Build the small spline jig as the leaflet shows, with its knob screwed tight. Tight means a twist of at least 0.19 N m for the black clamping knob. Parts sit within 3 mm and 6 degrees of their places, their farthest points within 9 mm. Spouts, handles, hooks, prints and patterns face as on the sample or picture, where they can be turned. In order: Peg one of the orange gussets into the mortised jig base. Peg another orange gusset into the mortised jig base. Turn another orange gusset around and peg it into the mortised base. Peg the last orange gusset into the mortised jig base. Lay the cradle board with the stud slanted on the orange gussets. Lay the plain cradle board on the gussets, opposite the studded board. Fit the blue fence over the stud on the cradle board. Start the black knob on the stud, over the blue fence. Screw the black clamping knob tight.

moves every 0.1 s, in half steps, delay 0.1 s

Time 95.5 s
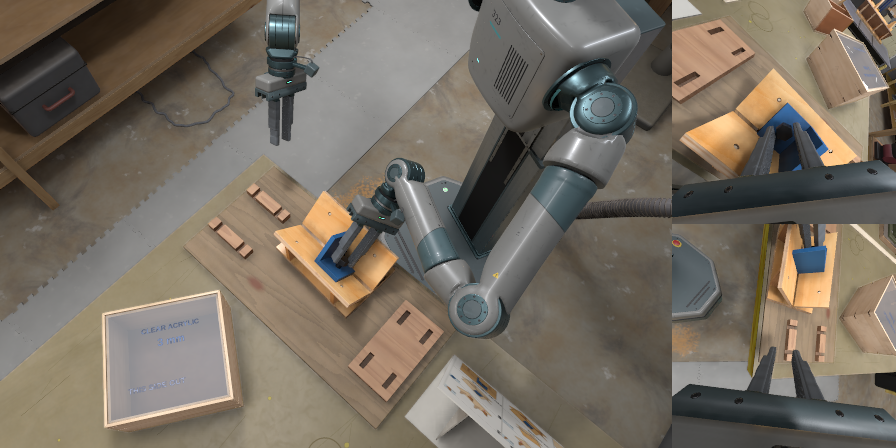C564 R470766438493587451435459436029e487671547 L510787364449571451418443503034e575735319

hold
hold
hold
L502500500483524483500
L502500500461556461500
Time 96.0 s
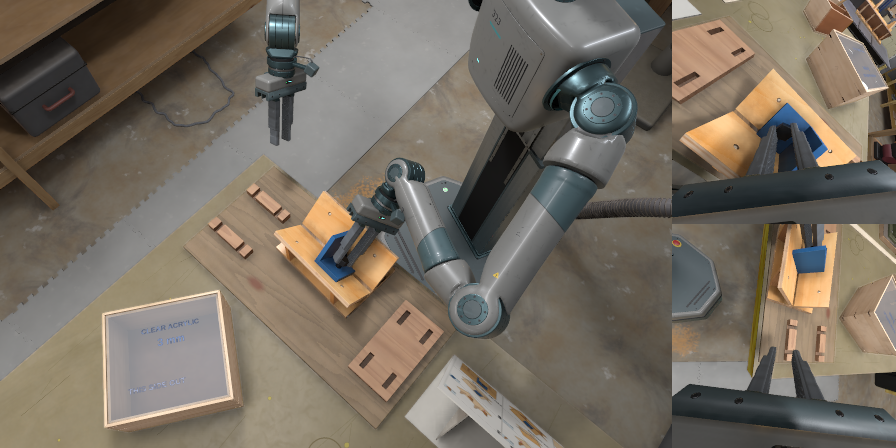C564 R470766438493587451435459436029e487671547 L510787364449571451418443503025e576735319

L502500500439584440500e453420492
L502500500431596433500
L502500500429600431500e442400502
L502500500428600429500
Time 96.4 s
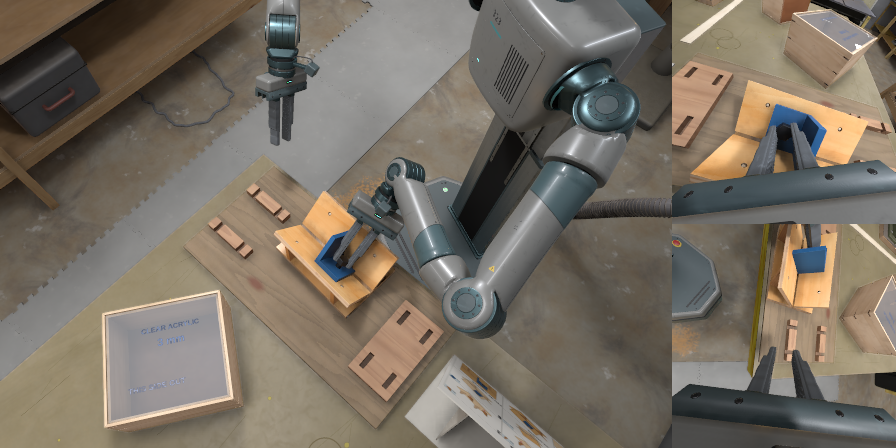C564 R470766438493587451435459436029e487671547 L509787364449571451417474549025e569724318

L502500500426600429500
L502500500426600429500e440402525
L502500500426600429500
L504500500427600431500e437398543
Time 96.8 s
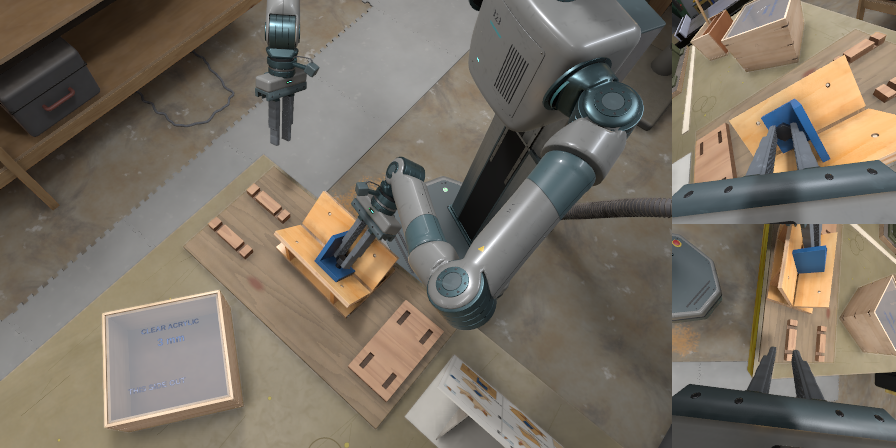C564 R470766438493587451435459436029e487671547 L509787364449571451461532587025e560708320

L504500500427600431500
L504500498427600431500
L502498498427600431500e441406571
L502498498427600431500
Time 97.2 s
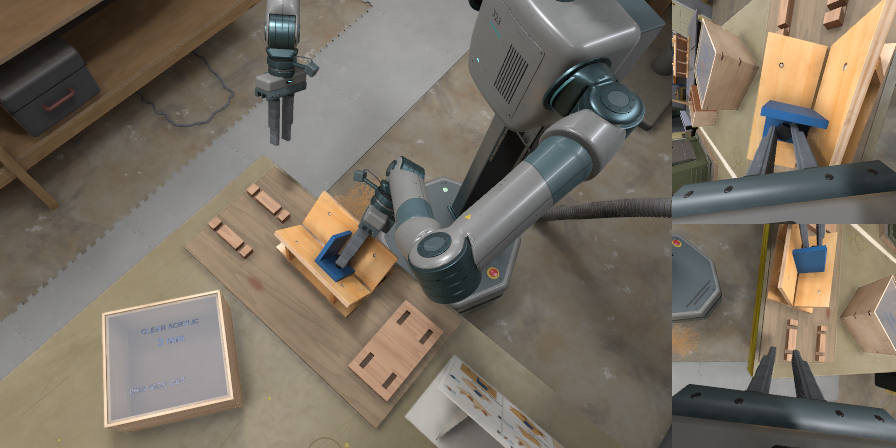C564 R470766438493587451435459436029e487671547 L509787364449571452532568566025e549691327

L502498498427600431500e441406595
L502498498427600433500e452428586
L502498498427600433500e470454556
L502498498427600433500e488488525
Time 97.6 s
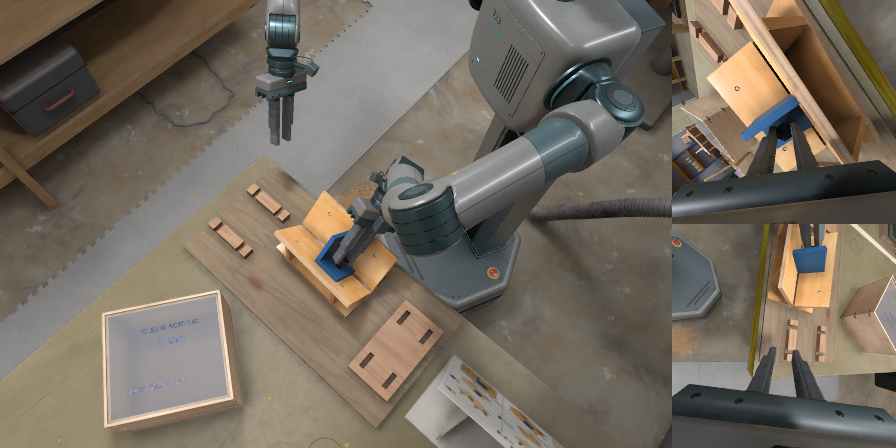C564 R470766438493587451435459436029e487671547 L509787364450572452581558502025e540675341

L502498498427602433500e496498506
L502498498427602433500e500502498
L502498498427602433500e500502498
L500498500427602433500e500508500
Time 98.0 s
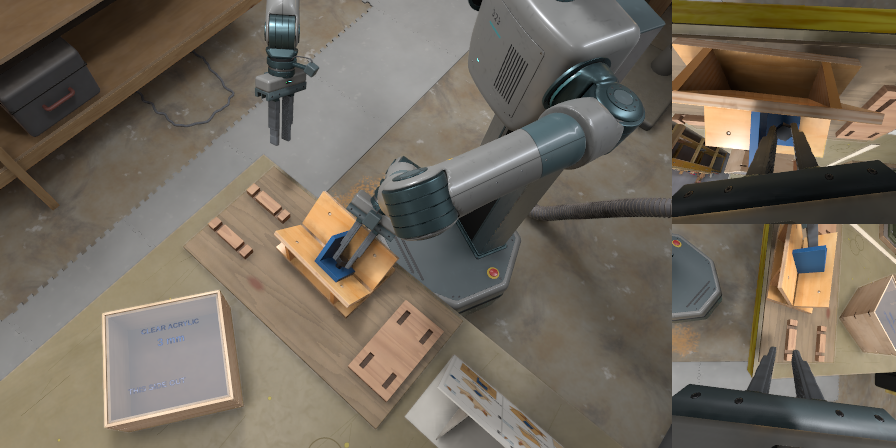C564 R470766438493587451435459436029e487671547 L510787364450572452577511436025e538672344

L500498500427602433500e502508496
L500498500427602433500e502504494
L500498500427602433500e500502498
L500498500427602431500e500502498
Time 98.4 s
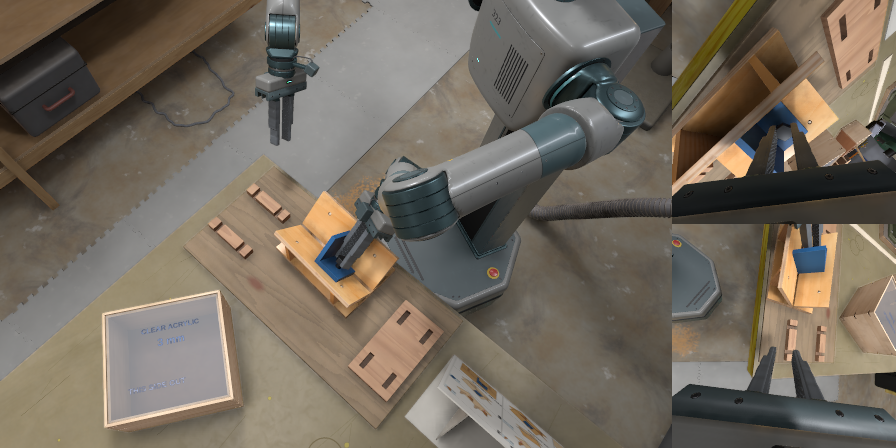C564 R470766438493587451435459436029e487671547 L510787364450571451521455413025e538673344

L500498500429602431500e502502498
L500498500429602431500e502502498
L500498502429602431500e502504498
L500498502429600431500e500502500
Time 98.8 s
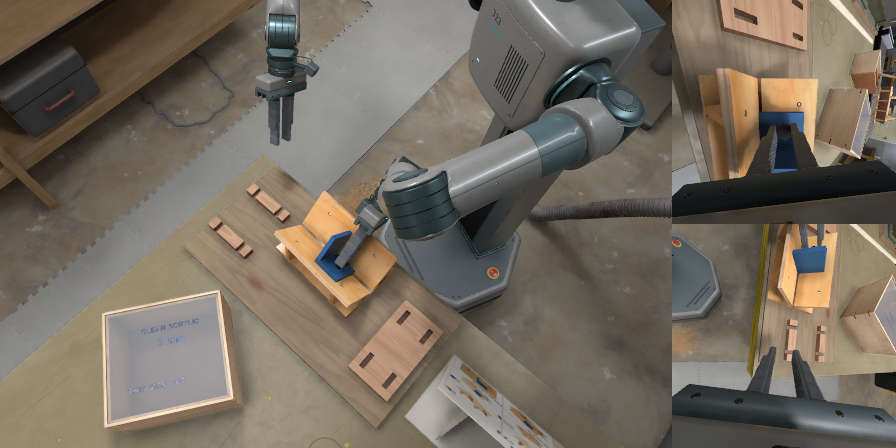C564 R470766438493587451435459436029e487671547 L510787364450571451452430447025e538673344

L502500502444578448500e498504502
L502500502467546468500
hold
hold
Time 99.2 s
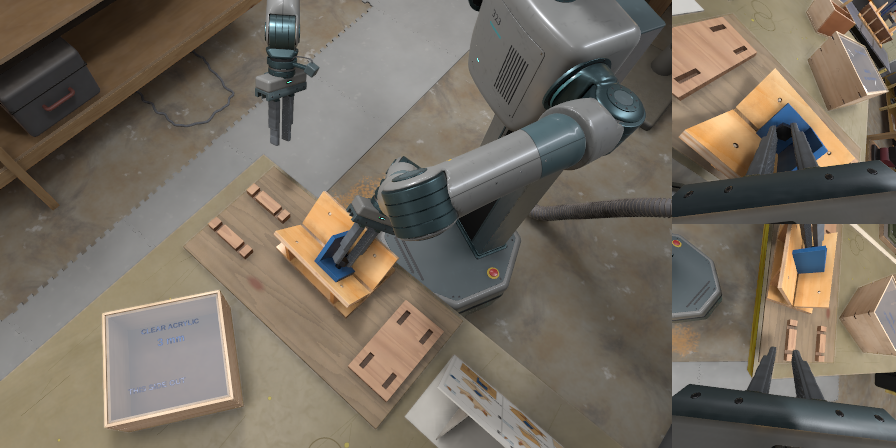C564 R470766438493587451435459436029e487671547 L509787364449571451418443503025e538673345

hold
L502500500502500500510
L502500500502498502508
L502498500
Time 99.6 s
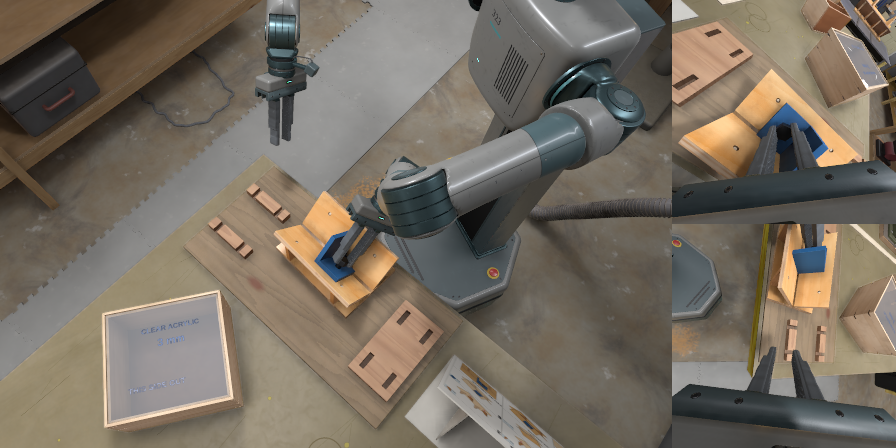C564 R470766438493587451435459436029e487671547 L509787364449571451417445505034e538672345

L508492505519474519500
L517482513543442541500
L521478514565412561500
L515482509576398572500e557594409
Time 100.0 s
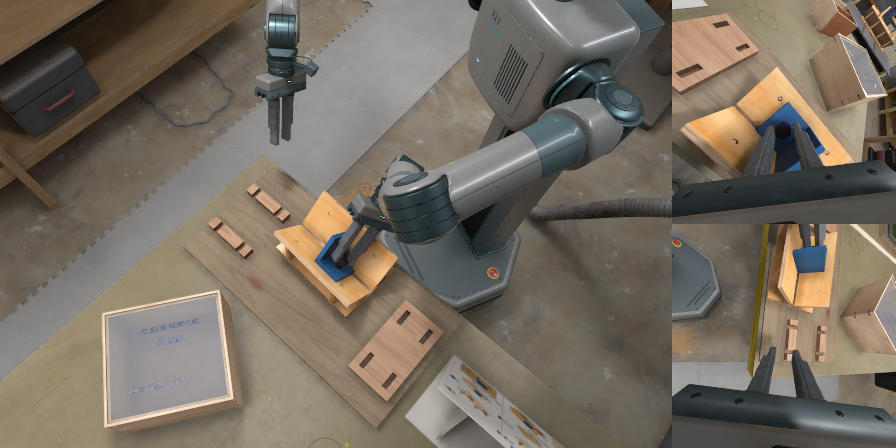C564 R470766438493587451435459436029e487671547 L510786365449571451423438489033e540675342

L508490503578394574500
L504496500578392576500
L502498498578392574500
L502498498578392576500
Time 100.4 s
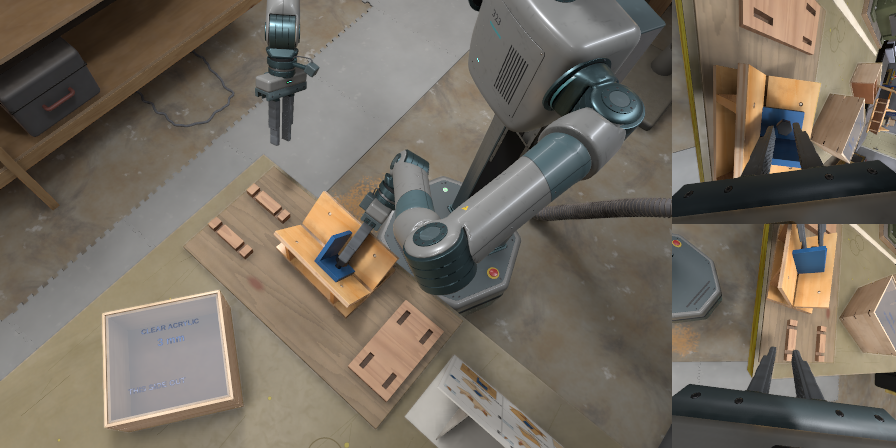C564 R470766438493587451435459436029e487671547 L512784366449571452479435427033e549691327

L502498498578392574500
L502498500578392576500
L502498500576392576500
L502500500576394576500
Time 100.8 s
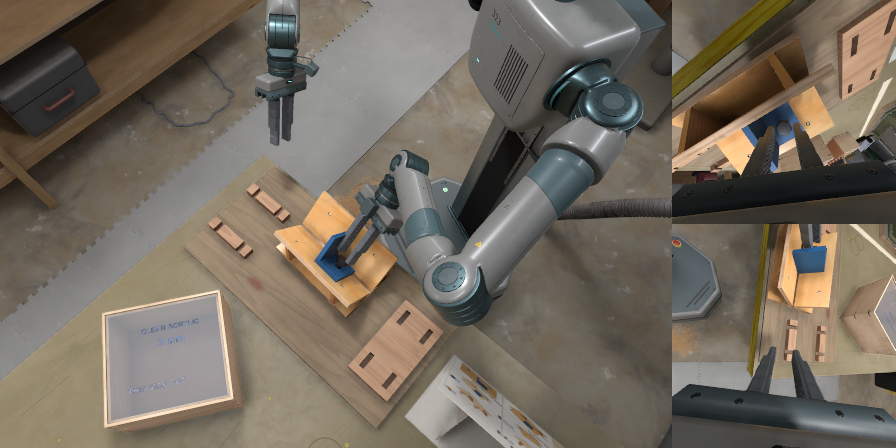C564 R470766438493587451435459436029e487671547 L512784366450572452553481417033e560710320

L502498498576394574500
L502498498578394576500
L502498498576394574500
L504498500574396575500e541568509
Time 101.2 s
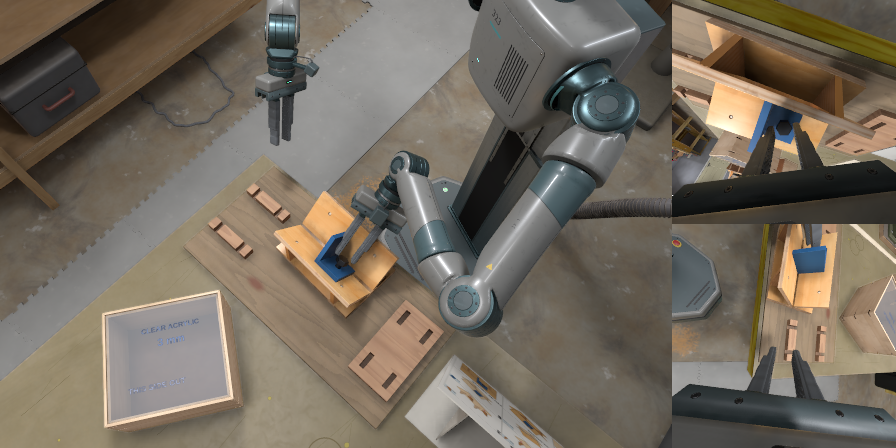C564 R470766438493587451435459436029e487671547 L512784366450571452586541470033e570727318

L502498500574396573500e519534507
L502498500574398573500e506508502
L500498500574398573500e500500500
L502498500574398571500e500500500
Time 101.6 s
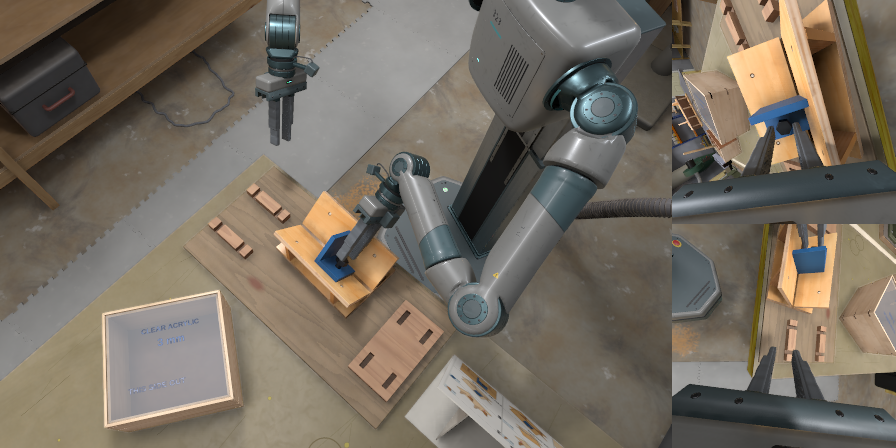C564 R470766438493587451435459436029e487671547 L512784366449571451556570544033e576736320

L502498500574398571500e498498500
L504498500574398571500e498498500
L504500500574398573500e500498500
L504500500574396573500e500500500
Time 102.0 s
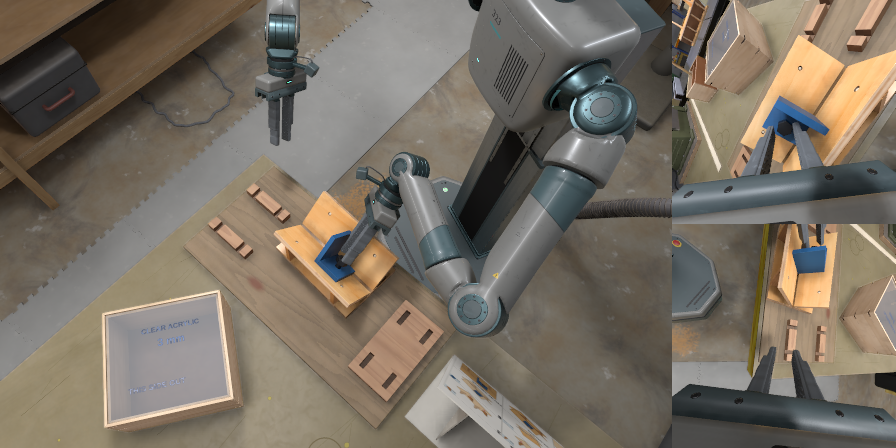C564 R470766438493587451435459436029e487671547 L512784366449571451497555583033e576736320

L502500500574396573500e500500500
L502498500576396570500e500500500
L502498502574398571500e498500500
L502498502574400571500e498498500
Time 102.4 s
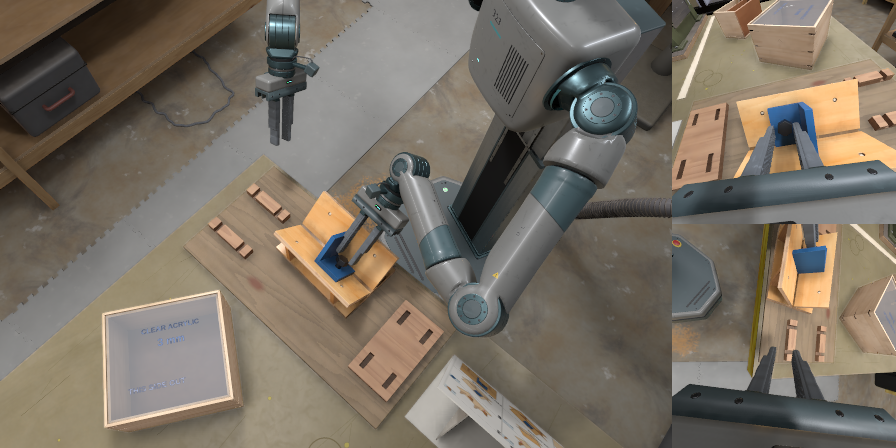C564 R470766438493587451435459436029e487671547 L512784366449571451427495568033e576736320

L502500500567404567500e496500502
L500500498550430548500e498498500
L498506494
L493512490509486509500e500492496
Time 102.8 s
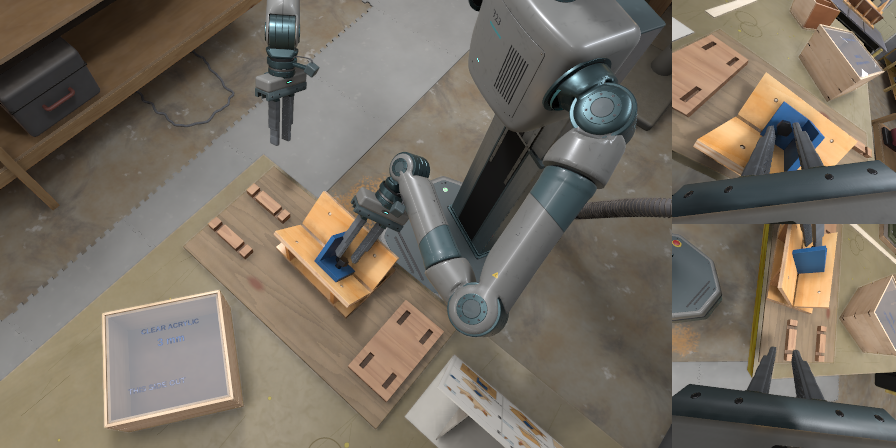C564 R470766438493587451435459436029e487671547 L512784366449571451416447511033e575737320

L489518487e499488492
L491514489
L495508492
hold
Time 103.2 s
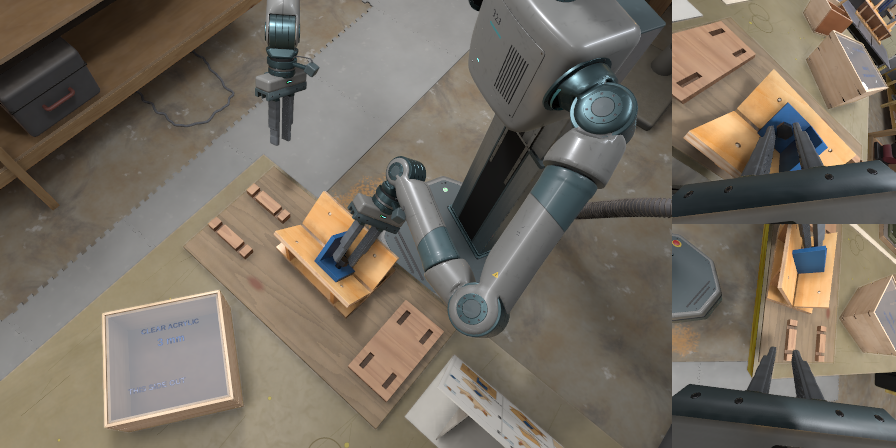C564 R470766438493587451435459436029e487671547 L510787364450571450418443503033e575735319

hold
hold
L502498500500500500466
hold
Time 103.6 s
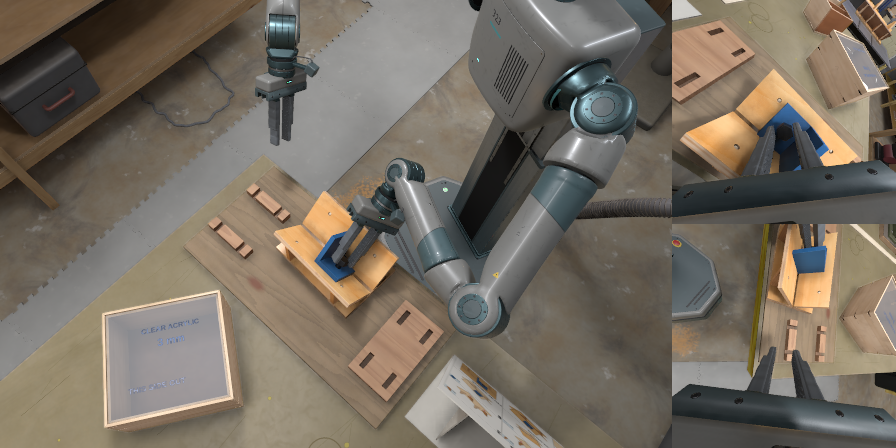C564 R470766438493587451435459436029e487671547 L510787364449571450418443503031e575735319

hold
hold
L502500500491516489500
L502500502469546468500
L502500502448576448500e459426489
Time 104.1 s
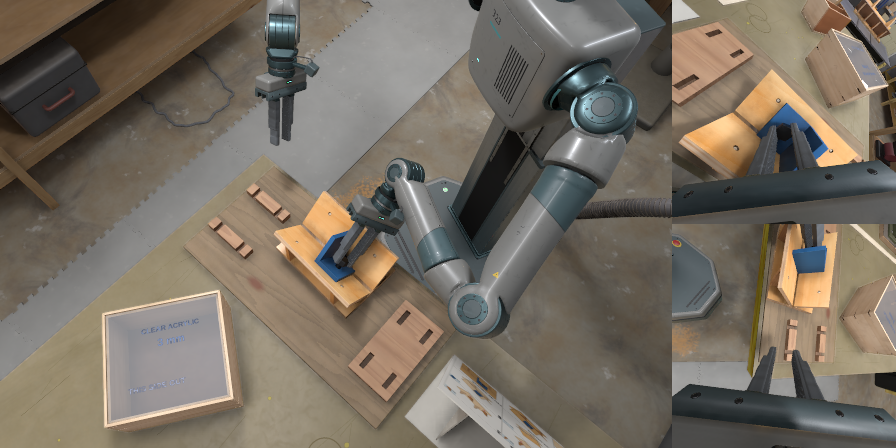C564 R470766438493587451435459436029e487671547 L509787364449571450416446509025e575735319

L502500502435594435500
L502500502431600431500
L502500500428600429500e444402504
L504500500428600429500
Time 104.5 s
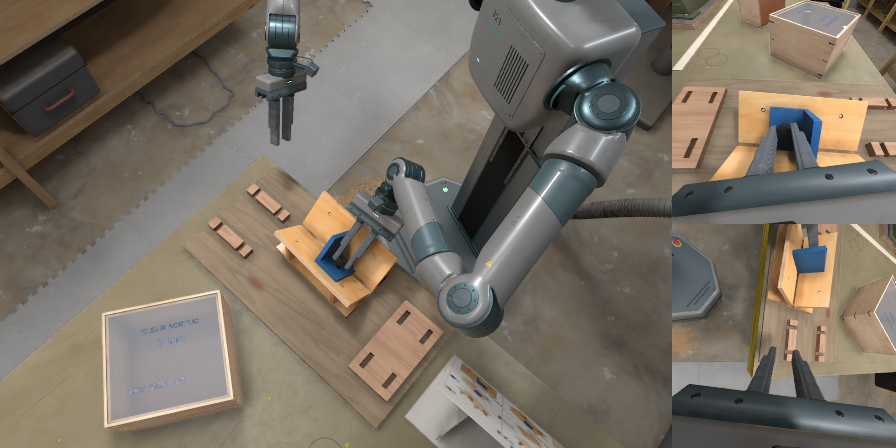C564 R470766438493587451435459436029e487671547 L509787364449570451425491566025e568722318

L504500500428600429500
L504500500426600429500e440402531
L504500500426600429500
L504500500426598429500e436396549
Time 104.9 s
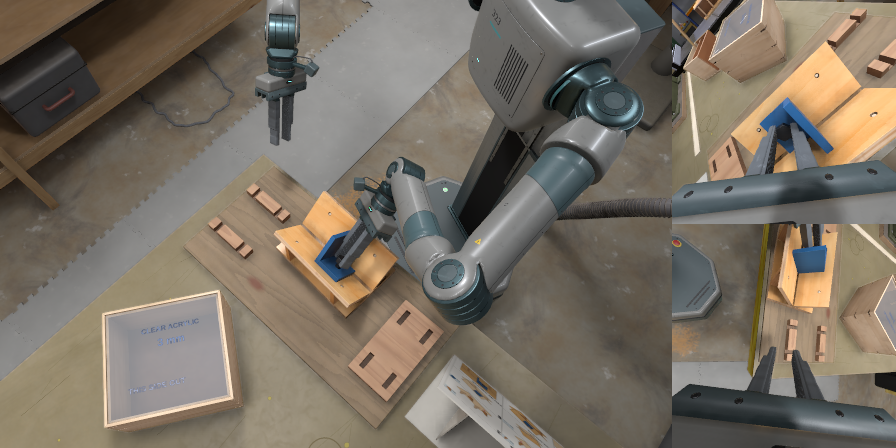C564 R470766438493587451435459436029e487671547 L509787364449571452482546587025e558705320

L504500498427598431500
L504500498427598431500e439402567
L504500498427598431500
L504498498425598432500e439406589
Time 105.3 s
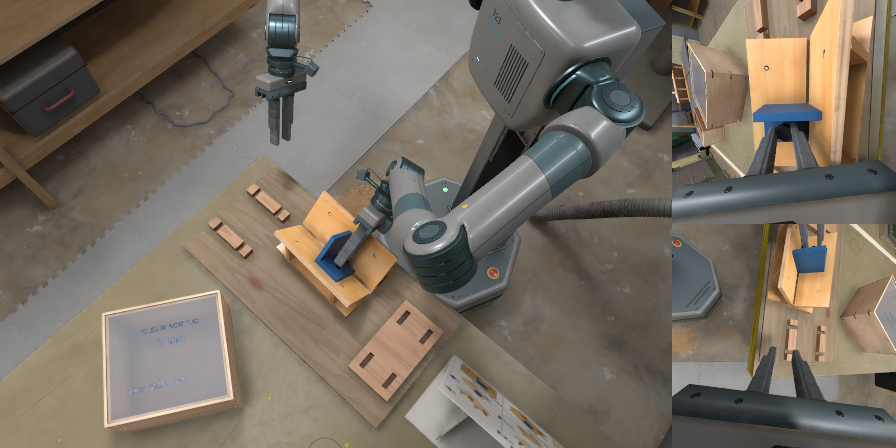C564 R470766438493587451435459436029e487671547 L509787364449571452550570551025e548688329

L502498498425600434500
L502498496425600434500e463446567
L502498496425600434500e482478533
L502498496427600433500e497502508
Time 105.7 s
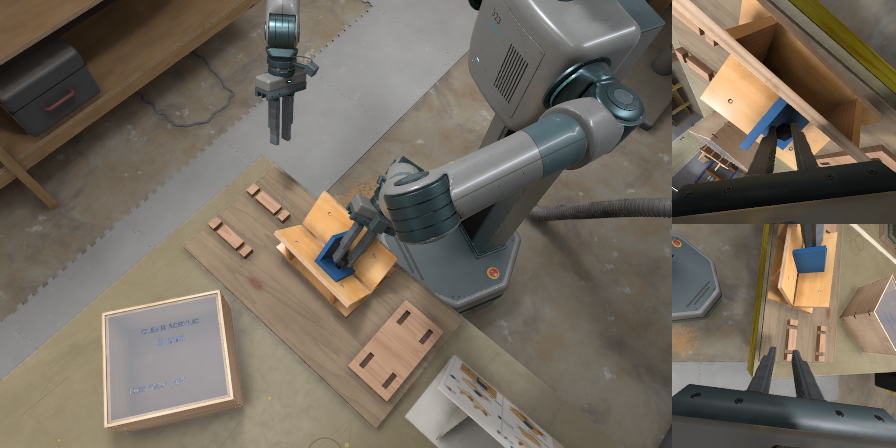C564 R470766438493587451435459436029e487671547 L509787364450572452586548481025e539673343

L502496496427600433500e498506504
L500496498427600435500e498506502
L500496500427600435500e498506502
L500496500427602433500e500506500
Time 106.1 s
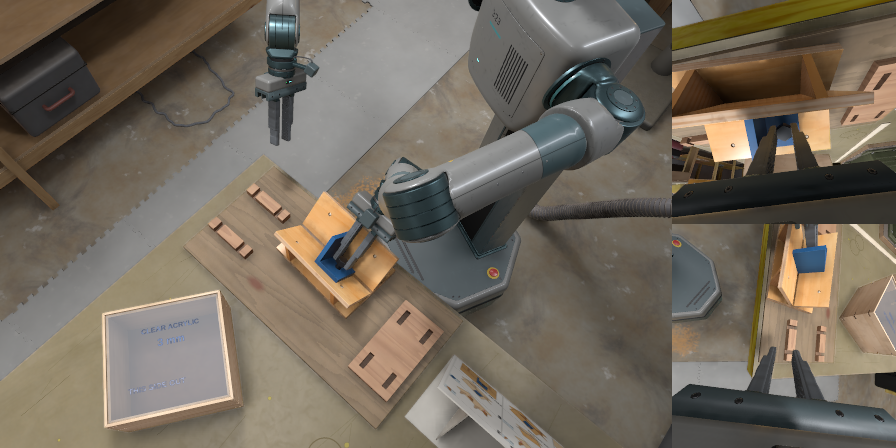C564 R470766438493587451435459436029e487671547 L510787364450572452565494424025e539672344

L500496502427602433500e500504498
L498496502427602433500e498504502
L500498502429602433500e500504500
L500498502429602433500e502504496
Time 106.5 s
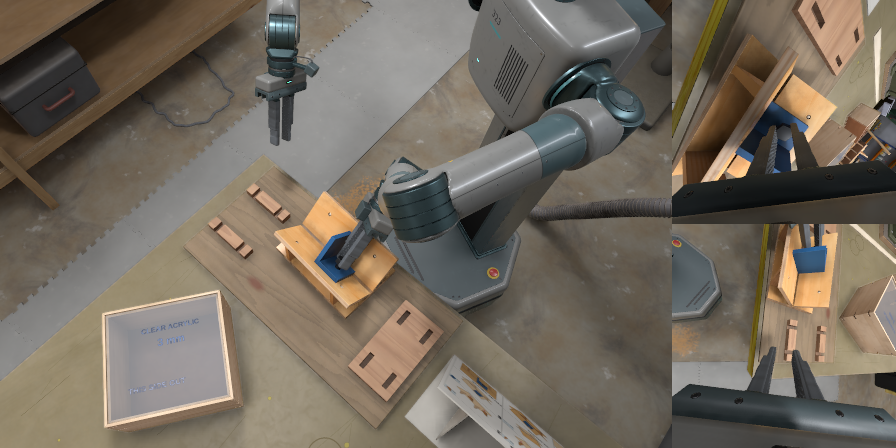C564 R470766438493587451435459436029e487671547 L510787363450572451511449415025e539673344

L500498502429602433500e502502496
L500498502431600433500e502502498
L500498502433594437500e500502500
L502500504439584442500e500502496
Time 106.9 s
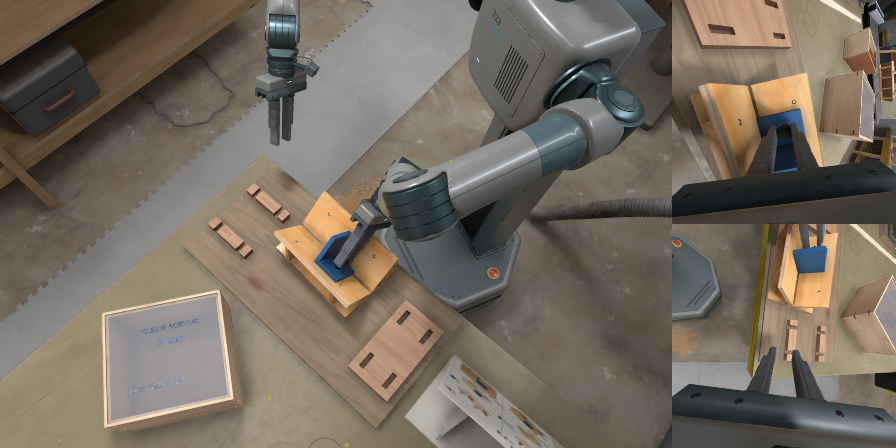C564 R470766438493587451435459436029e487671547 L509787363450571451438431464025e538673344

L502500504450572452500e502504496
L502500504459560459500e502502496
L502500504467548466500e502500496
L502500504476536476500
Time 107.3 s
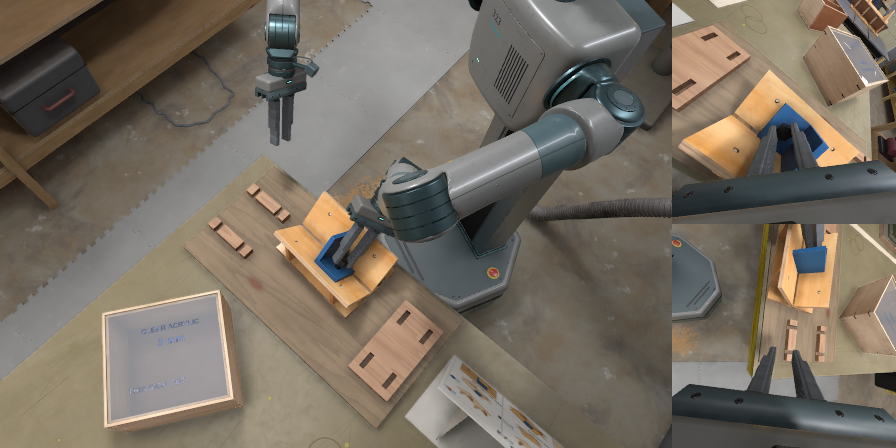C564 R470766438493587451435459436029e487671547 L509787363449571451416446509025e538673344

Le502500496
hold
hold
hold
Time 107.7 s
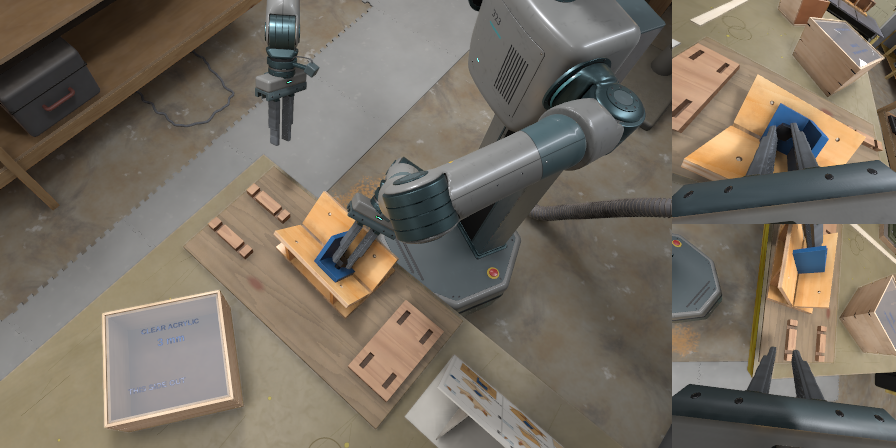C564 R470766438493587451435459436029e487671547 L509787363449571451414457527025e539673344

L504500502500502498510
L504500502500502498506
hold
hold
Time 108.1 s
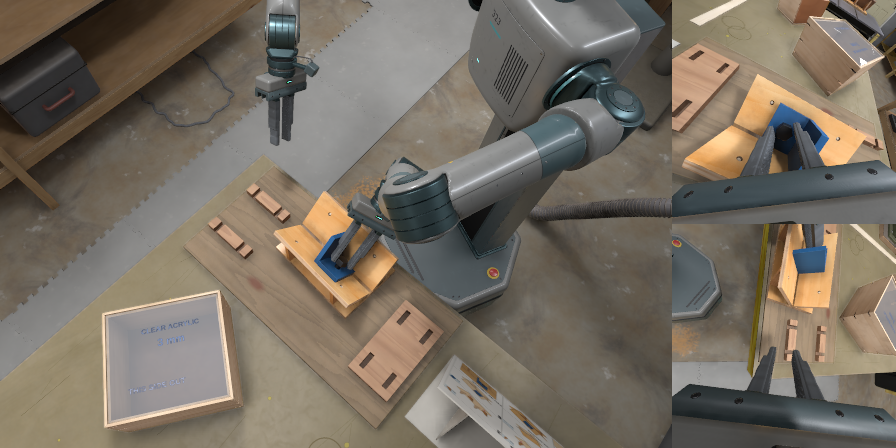C564 R470766438493587451435459436029e487671547 L509787363449571451414457528035e539673344

L504498502
L513484509
L521466518500498502500
L528434524
L530408524500498502508
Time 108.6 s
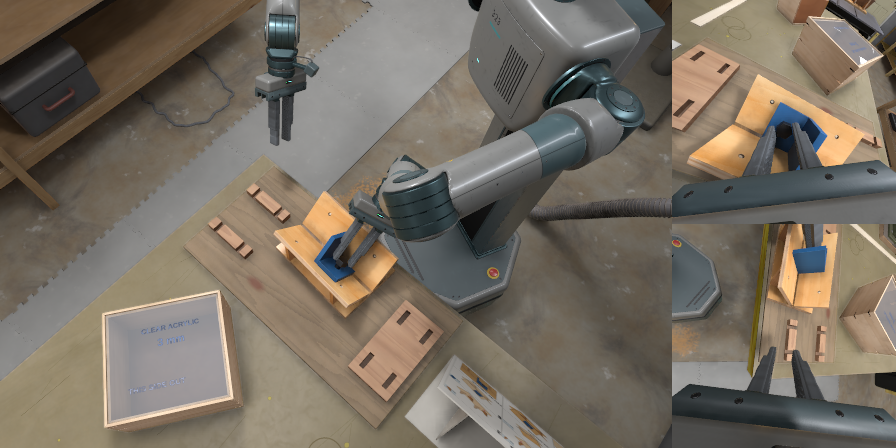C564 R470766438493587451435459436029e487671547 L510786364449571451414458528031e539672344

L526390520
L523386516
L517402513
L515424509
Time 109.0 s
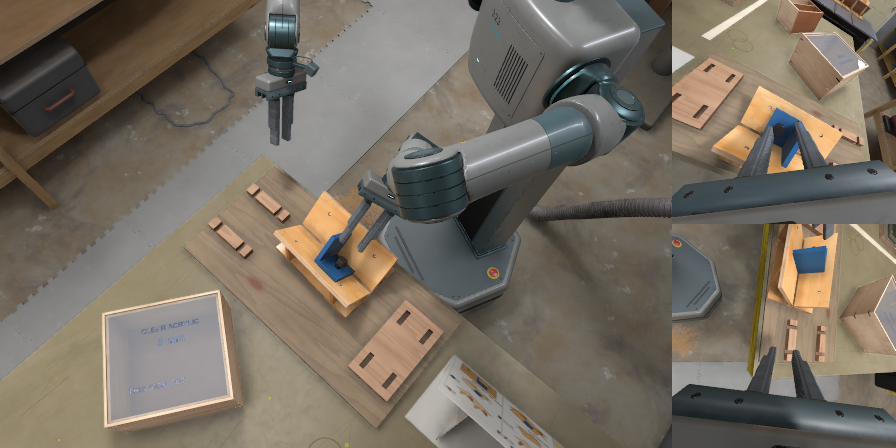C564 R470766438493587451435459436029e487671547 L514771368449571451414457527039e541658346

L508456505
L504478502
hold
hold
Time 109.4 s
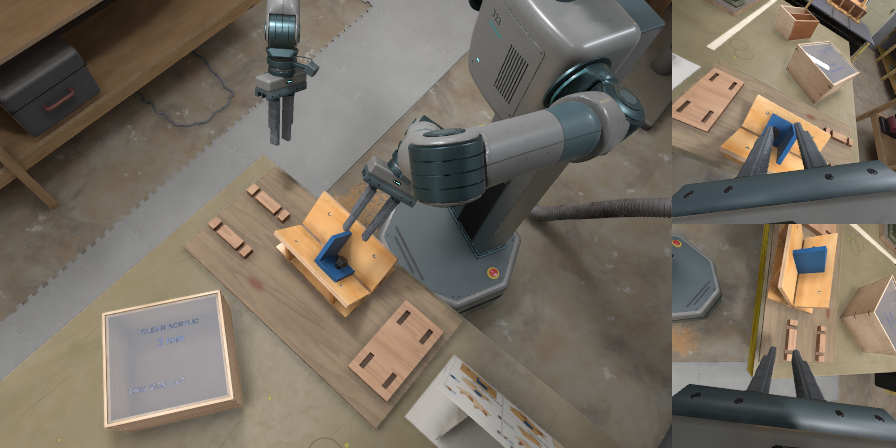C564 R470766438493587451435459436029e487671547 L516759370449571451414457527039e544648347

hold
hold
hold
hold
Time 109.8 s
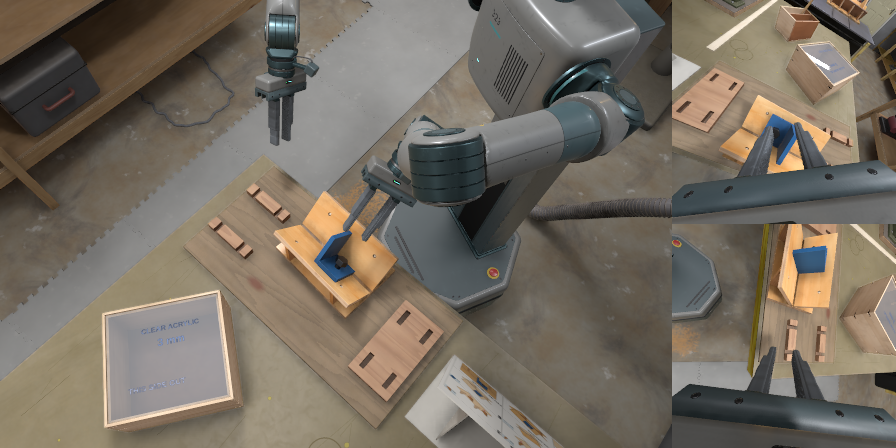C564 R470766438493587451435459436029e487671547 L516759370449571451414457527039e544648347

hold
hold
hold
hold
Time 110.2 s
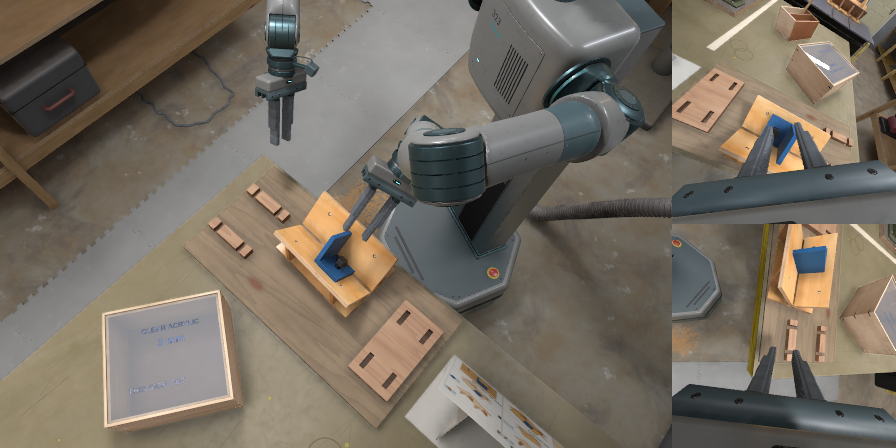C564 R470766438493587451435459436029e487671547 L516759370449571451414457527039e544648347

done
